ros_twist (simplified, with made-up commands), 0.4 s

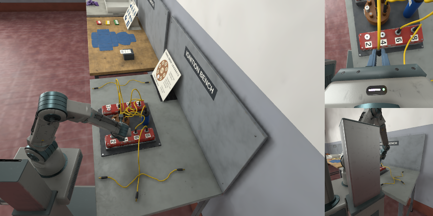R 230 -368 207, 50 10 -86, 19 -98 0, 13. Base. Camera -518 -511 1210, 70 -8 -71, -3 -100 9

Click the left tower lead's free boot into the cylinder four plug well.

twist: {linear: {x: 0.178, y: -0.008, z: -0.113}, angular: {x: 0.14, y: -0.68, z: 0.13}}
gripper: {position: 0.000}
cmd_vel: {linear: {x: 0.000, y: 0.000}, angular: {z: 0.000}}
